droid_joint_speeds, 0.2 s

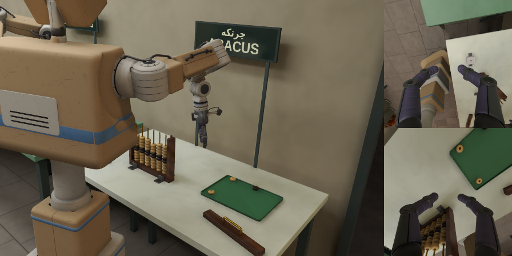R joints 101 22 -126 75 -64 12 -65, 479 -296 172, 6 -10 -99, -87 -48 0, 39, tips 0 -28 147, 0 28 147. L joints 124 46 -121 114 -75 18 -52, 359 329 284, 0 0 -100, 89 -45 0, 39, tips 0 28 146, 0 -28 147. Torso joints 587. Base. Camera -742 -667 712, 88 31 -35, 34 -94 4

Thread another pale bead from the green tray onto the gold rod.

[-0.27, 0.28, -0.04, -0.24, 0.21, -0.24, -1.08, 0.69, 0.000, 0.000, 0.000, 0.000, 0.000, 0.000, -0.01, 0.00, 0.00, 0.00, 0.01, -0.01, 0.00, 0.69, 0.000, 0.000, 0.000, 0.000, 0.000, 0.000, 0.006, 0.000, 0.000, 0.00]
